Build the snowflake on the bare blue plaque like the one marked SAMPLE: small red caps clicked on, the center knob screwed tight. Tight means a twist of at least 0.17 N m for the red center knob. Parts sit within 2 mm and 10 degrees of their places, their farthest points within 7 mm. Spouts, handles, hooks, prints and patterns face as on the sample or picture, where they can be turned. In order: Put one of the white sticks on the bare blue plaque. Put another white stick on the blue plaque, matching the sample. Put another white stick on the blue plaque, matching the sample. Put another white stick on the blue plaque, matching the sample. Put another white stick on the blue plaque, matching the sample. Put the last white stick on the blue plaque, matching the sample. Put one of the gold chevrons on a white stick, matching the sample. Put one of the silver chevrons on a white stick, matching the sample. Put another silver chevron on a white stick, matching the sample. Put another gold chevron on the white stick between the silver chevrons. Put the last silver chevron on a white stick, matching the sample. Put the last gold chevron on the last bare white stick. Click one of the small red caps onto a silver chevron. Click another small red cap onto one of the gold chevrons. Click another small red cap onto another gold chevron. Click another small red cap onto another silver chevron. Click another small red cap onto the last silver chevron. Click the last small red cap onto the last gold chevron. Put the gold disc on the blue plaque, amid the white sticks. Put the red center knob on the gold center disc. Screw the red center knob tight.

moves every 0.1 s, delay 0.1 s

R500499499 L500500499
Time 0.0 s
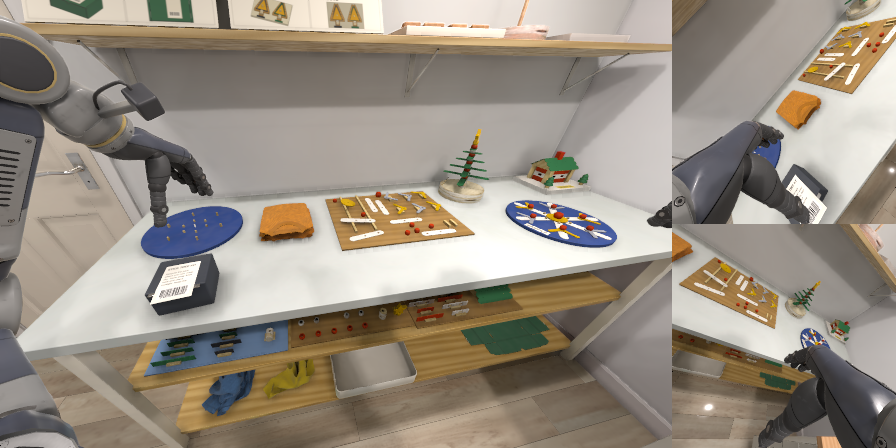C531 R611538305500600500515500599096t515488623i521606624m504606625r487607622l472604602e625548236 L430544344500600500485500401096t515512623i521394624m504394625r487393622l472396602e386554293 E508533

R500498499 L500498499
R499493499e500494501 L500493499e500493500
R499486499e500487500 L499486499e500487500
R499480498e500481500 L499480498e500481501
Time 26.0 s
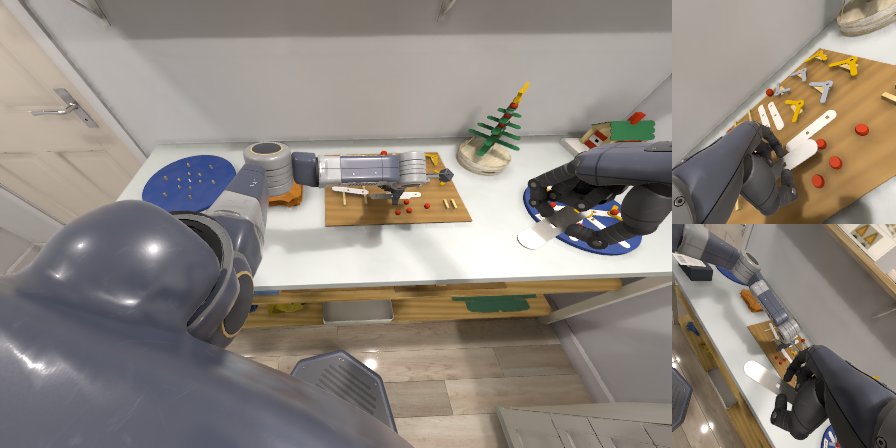C552 R568557297499600500454500589010t517529607i518563608m506545564r490542558l478542553e622548224 L537630381500600501496501400010t518471607i518437608m506455565r490458558l478459552e457574346 E532553

L446491512500503501500e448497494
L446492511499503501500e449497490
L447494511499502500500e452496487
L447495511500501500500e452496483
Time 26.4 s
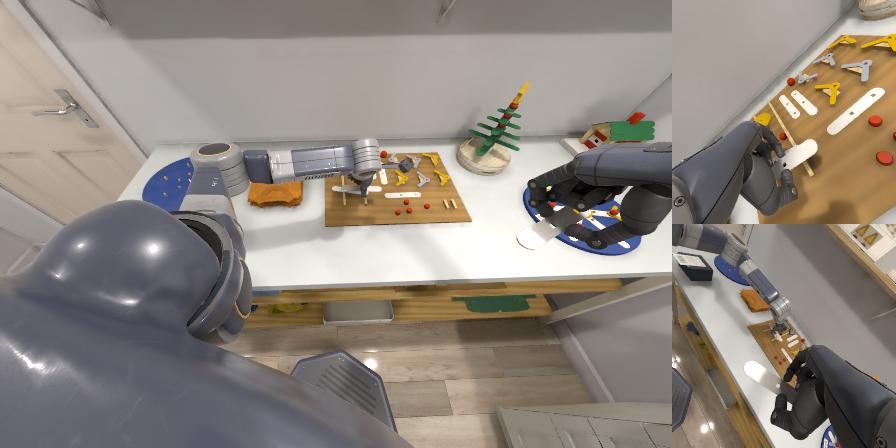C552 R568557297499600500454500589010t517529607i518563608m506545564r490542558l478542553e622548224 L514627386500600500492500400010t518471607i518437608m506455565r490458558l478459552e434572342 E532553

L447496510500501500500e456498480
L446497509e459496478
L446497509e462496476
L447497509500501500500e465497474
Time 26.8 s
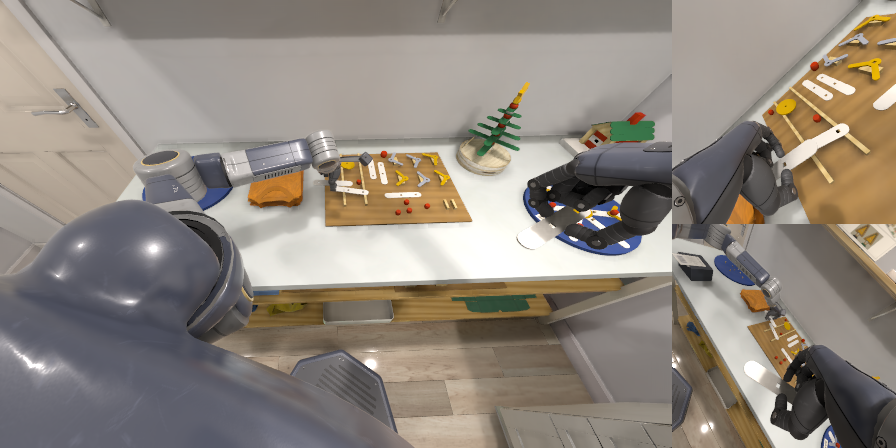C552 R568557297500600500454500589010t517529607i518563608m506545564r490542558l478542553e622548224 L491625391500600500491500400010t518471607i518437608m506455565r490458558l478459552e415571332 E532553

L447497510e468497473
L447497510e471495473
L447497509e476497474
L447497509e478496474
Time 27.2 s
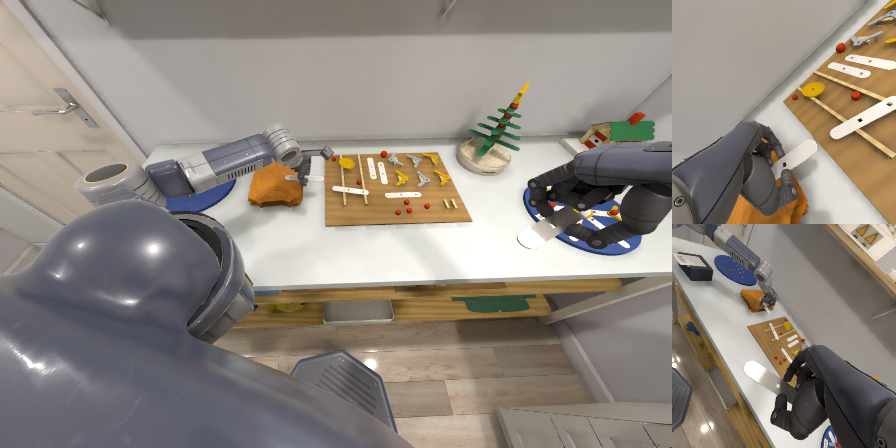C552 R568557297500600500454500589010t517529607i518563608m506545564r490542558l478542553e622548224 L468624396500600500490500401010t518471607i518437608m506455565r490458558l478459552e402569320 E532553

L447497509500501500500e482497476
L447497509e485498478
L447497509e487496480
L447496509
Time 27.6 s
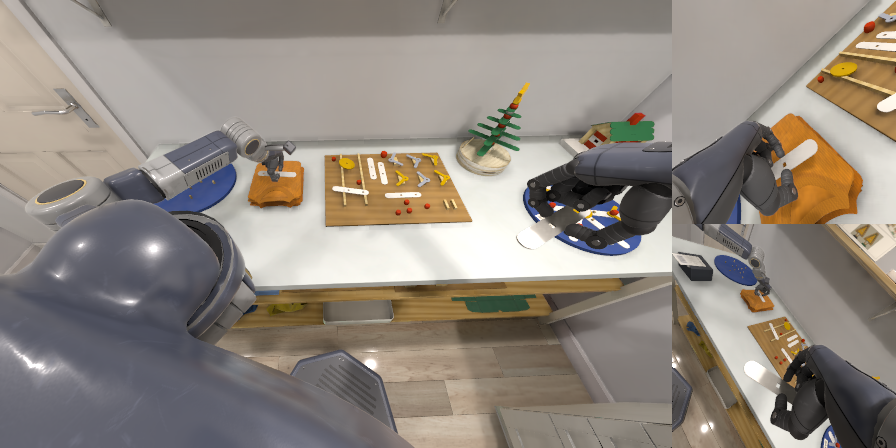C552 R568557297500600500454500589010t517529607i518563608m506545564r490542558l478542553e623548224 L445623400500600500489500401010t518471607i518437608m506455565r490458558l478459552e395568310 E532553

L447496509501501500500
L447497509
L447498509500501501500e497501493
L448500509e499501497
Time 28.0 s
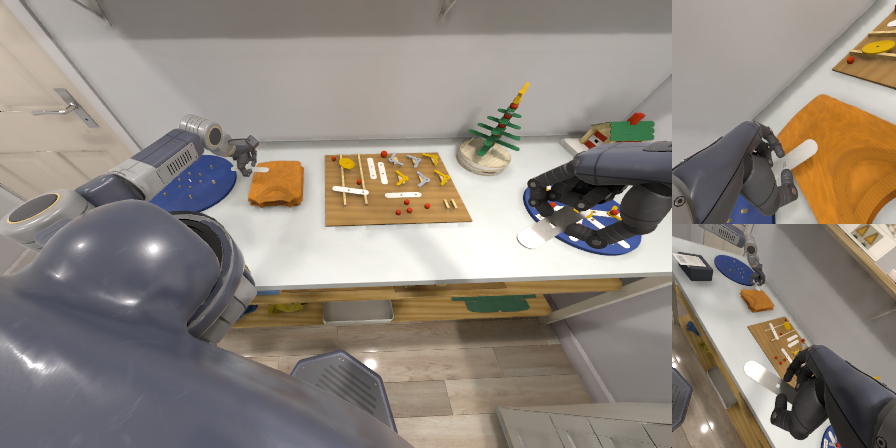C552 R568557297500600500454500589010t517529607i518563608m506545564r490542558l478542553e623548224 L421623405500600500488500401010t518471607i518437608m506455565r490458558l478459552e392569305 E532553

L449504508e501506499
L451512505500501500500e503512501
L453519503e505515503
L457524502e507516505
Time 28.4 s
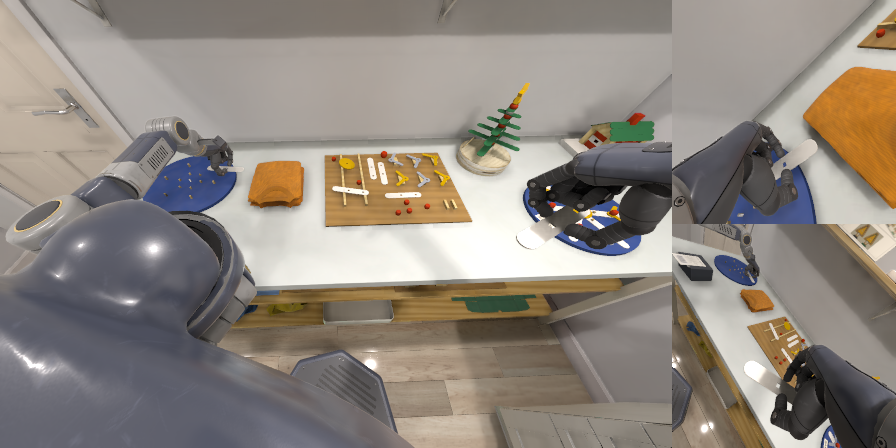C552 R568557297500600500454500589010t517529607i518563608m506545564r490542558l478542553e623548224 L400628408501600500487500401010t518471607i518437608m506455565r490458558l478459552e393573305 E532553

L462524501501501501500e507513508
L471520500
L481513499
L491506499t499498499r499499499
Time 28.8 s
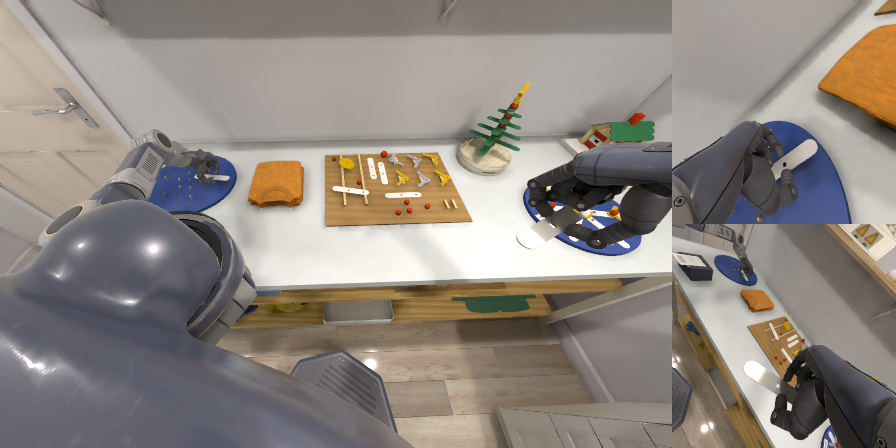C552 R568557297500600500454500589010t517529607i518563608m506545564r490542558l478542553e623548224 L387637409500600500486500401010t518471607i518437608m506455565r490458558l478459552e396578308 E532553

L497501499
hold
hold
hold
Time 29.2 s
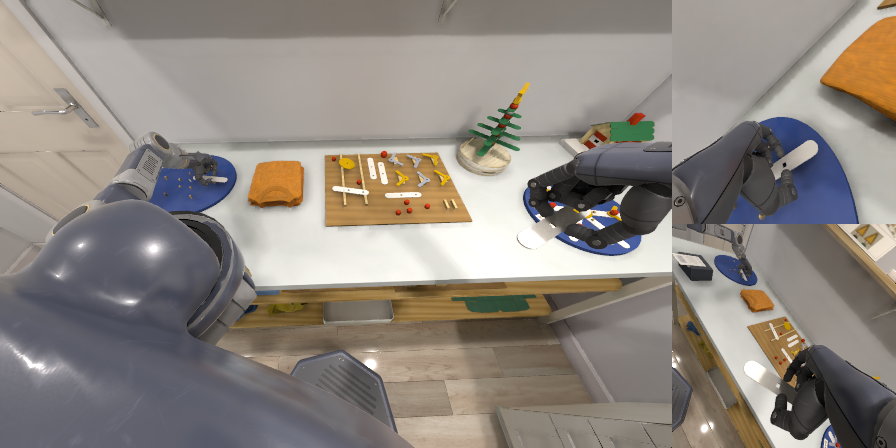C552 R568557297500600500454500589010t517529607i518563608m506545564r490542558l478542553e623548224 L386637409500600501486501401010t518471607i518437608m506455565r490458557l478459552e397578308 E532553

hold
hold
L502499498500501500500
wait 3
L500499499500499500500
L500500499500498500500
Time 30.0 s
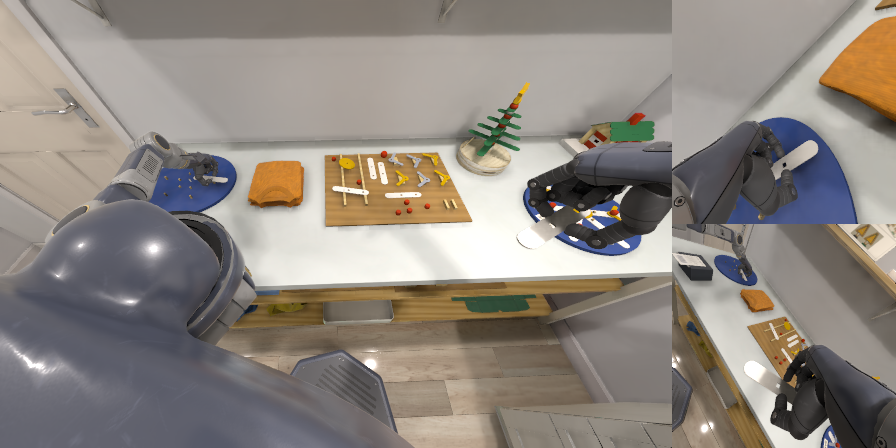C552 R568557297500600500454500589010t517529607i518563608m506545564r490542558l478542553e623548224 L386637409500600500485500401010t518471607i518437608m506455565r490458557l478459552e397578308 E532553

L501501499500498500500
L501503498500498500500
L501505498
L500506499
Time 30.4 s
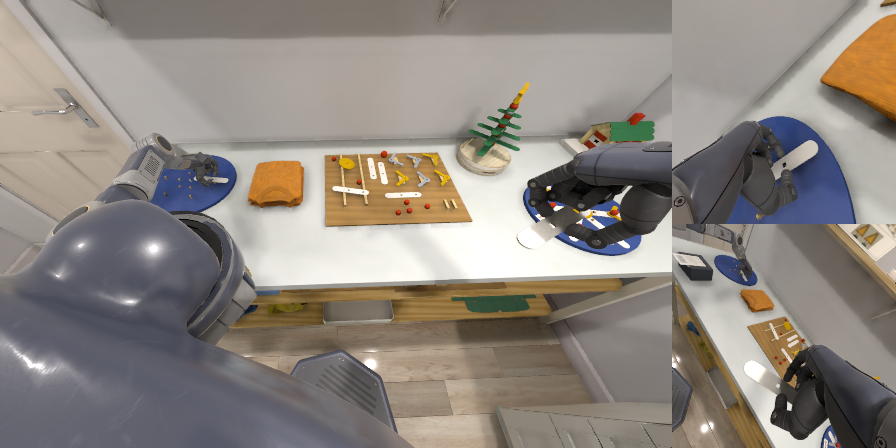C552 R568557297500600500454500589010t517529607i518563608m506545564r490542558l478542553e623548224 L386639409500600500488500401010t518471607i518437608m506455565r490458557l478459552e397579308 E532553

L500506499
L501506499
L500504499
L500502499
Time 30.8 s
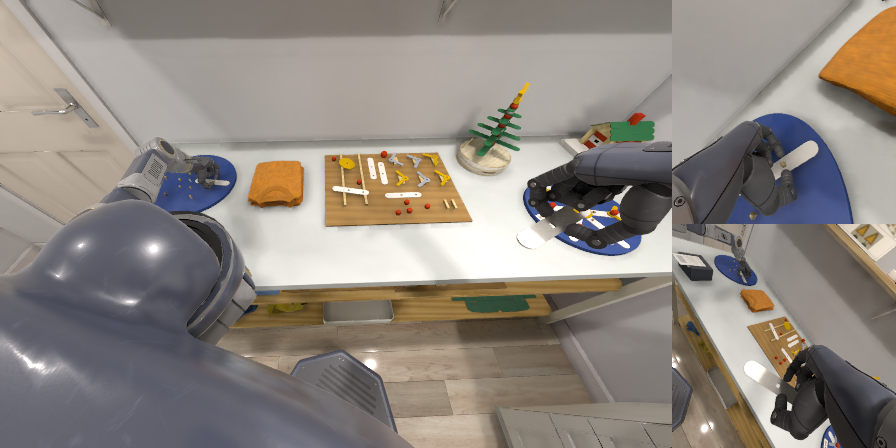C552 R568557297500600500454500589010t517529607i518563608m506545564r490542558l478542553e623548224 L386642409500600500488500401010t517471607i518437608m506455565r490458557l478459552e398580308 E532553

hold
L501500499
hold
hold
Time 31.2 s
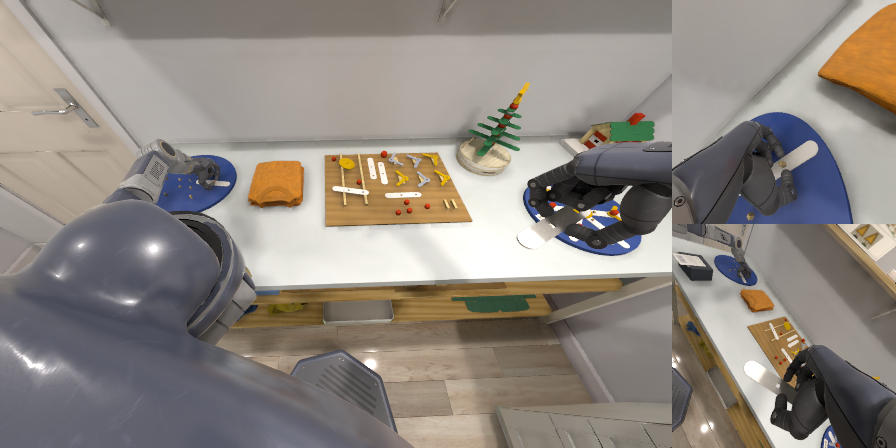C552 R568557297500600500454500589010t517529607i518563608m506545564r490542558l478542553e623548224 L386642409500600500488500401010t517471607i518437608m506455565r490458557l478459552e398581308 E532553

Li500504499
Lt500499500i500501500
Lt500501500i500499500
Lt500503500i500498500
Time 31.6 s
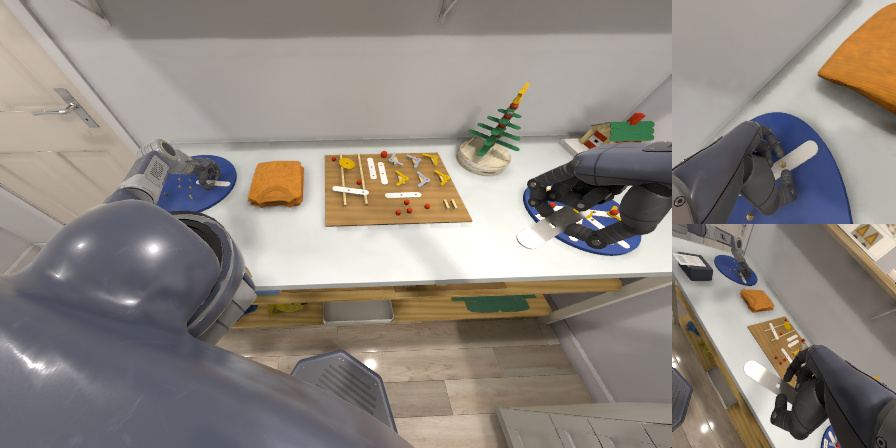C552 R568557297500600500454500589010t517529607i518563608m506545564r490542558l478542553e623548224 L386642409500600500488500401010t517471607i518437608m506455565r490458557l478459552e398581308 E532553

Lt500504501i500496500
L500498498t500505501i500495500
Lt498510500i498488500m500501504r500500502l500501503
Lt497511500i498491500m500501506r501503504
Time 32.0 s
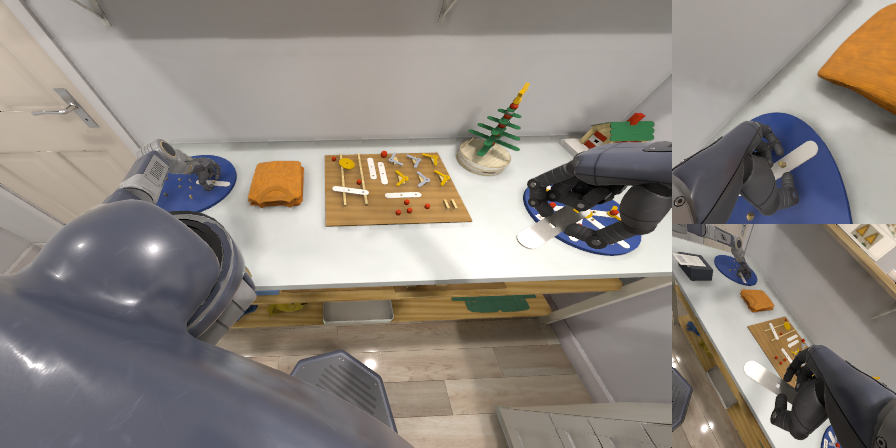C552 R568557297500600500454500589010t517529607i518563608m506545564r490542558l478542553e623548224 L386642409500600500488500401020t517478608i518430608m506456566r490458558l478459553e398581308 E532553

L500499499t499505499i499495500m500501507r500502506
Lt501500499m500500505l500500502
Lt501498499r500499503
Lr500500502l500500502
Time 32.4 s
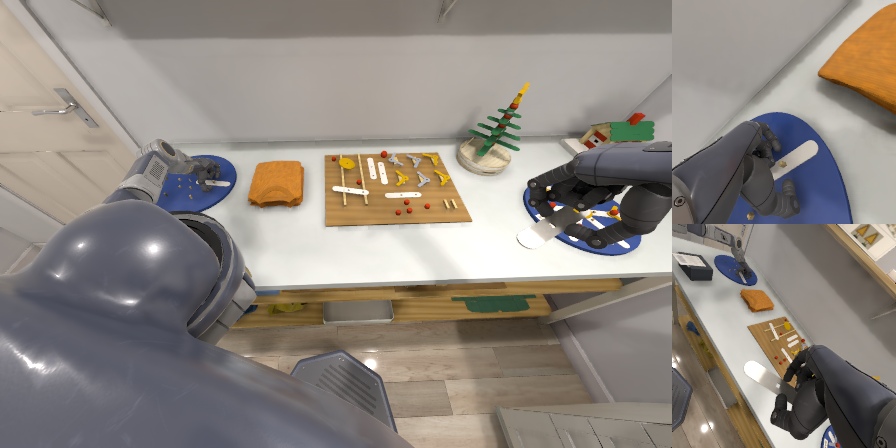C552 R568557297500600500454500589010t517529607i518563608m506545564r490542558l478542553e623548224 L386642409500600500488500401026t516482606i517425608m506456573r490459564l478460556e398581308 E532553

Lm500500501r500500502
L501497499l500500502
L501495499r500500501
L500491499l501500501
L501487498
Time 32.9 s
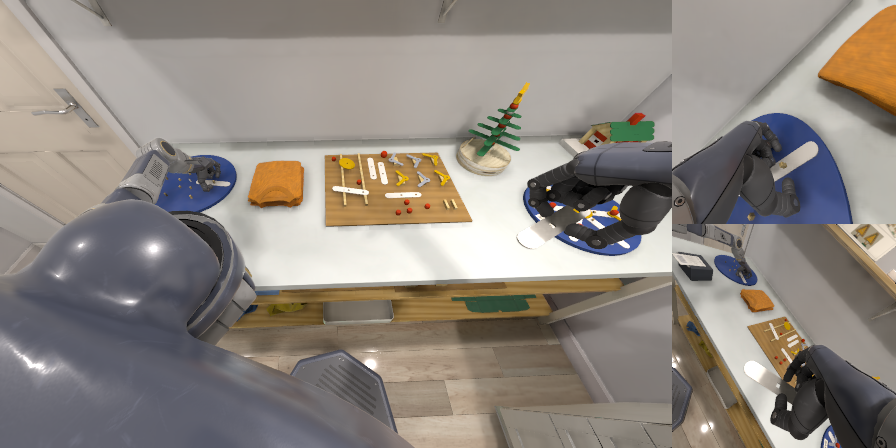C552 R568557297500600500454500589010t517529607i518563608m506545564r490542558l478542553e623548224 L386641409500600500488500401026t516481606i517425608m506456574r490460566l478460558e397580308 E532553

L505483498
L512481497l500501501e494490495
L524480496e492487493
L535480496e493488493
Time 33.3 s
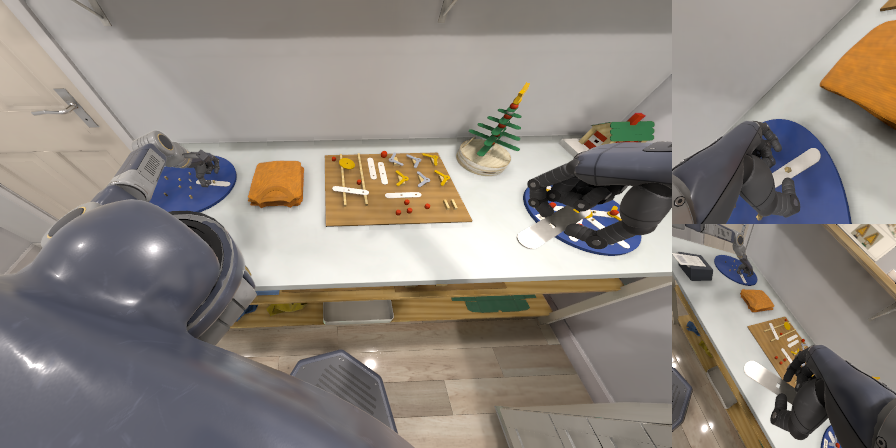C552 R568557297500600500454500589010t517529607i518563608m506545564r490542558l478542553e623548224 L390634408500600500488500401026t516481606i517425608m506456574r490460566l478461559e394576305 E532553

L544482495500501500500e495490496
L550485494e496488498
L552490494500501499500
L552495494500501499500
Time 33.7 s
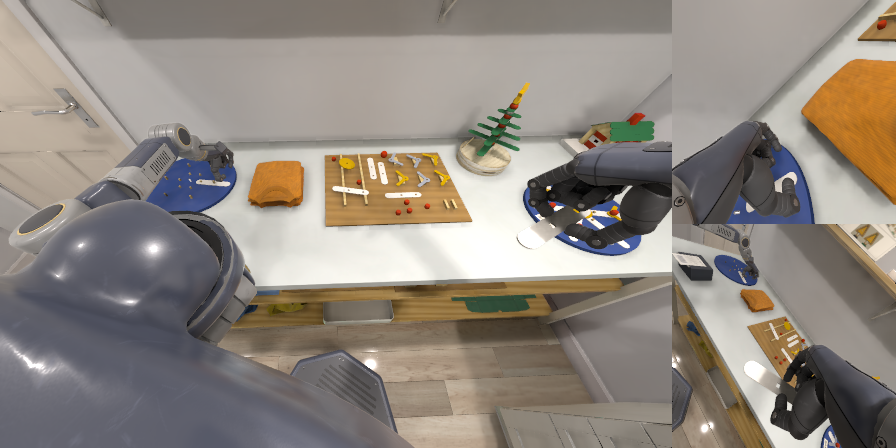C552 R568557297500600500454500589010t517529607i518563608m506545564r490542558l478542553e623548224 L409627407499600500487500401026t516481606i517425608m506456574r490460566l478461559e392571304 E532553

L552497494
L553498494500501500500e505494513
L553499494e507494516
L553499494500501500500e509496518
